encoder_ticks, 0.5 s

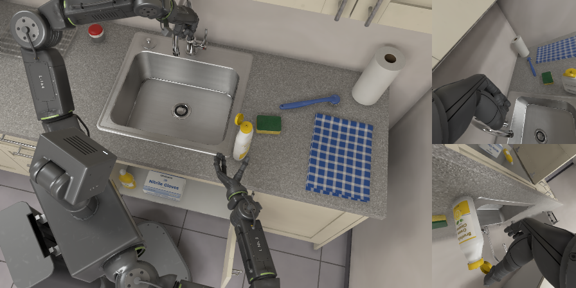R joints 81 52 -104 118 8 4 -56, 493 -5 1088, 74 67 13, -50 66 -56, 81, tips 13 -10 103, 18 89 104, 3 90 105, -11 90 102, -24 88 86. L joints -15 133 39 95 115 -69 31, 505 291 1359, 0 0 -100, -100 0 0, 0, tips 18 -38 68, 14 -40 104, 5 -37 62, -9 -34 55, -19 -33 50. Torso joints 793. Camera 167 -354 2165, 25 35 -90, 85 -53 3
2974,2637,870,3396,2140,2091,1409,81,13,-10,103,18,89,104,3,90,105,-11,90,102,-24,88,86,1879,3557,2490,3125,3353,1265,2404,0,18,-38,68,14,-40,104,5,-37,62,-9,-34,55,-19,-33,50,793

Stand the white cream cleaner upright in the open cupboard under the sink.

2745,2624,1063,3443,2271,1950,1577,81,13,-10,103,18,89,104,3,90,105,-11,90,102,-24,88,86,1878,3557,2490,3125,3353,1265,2404,0,18,-38,68,14,-41,105,5,-37,63,-9,-34,55,-19,-33,51,793
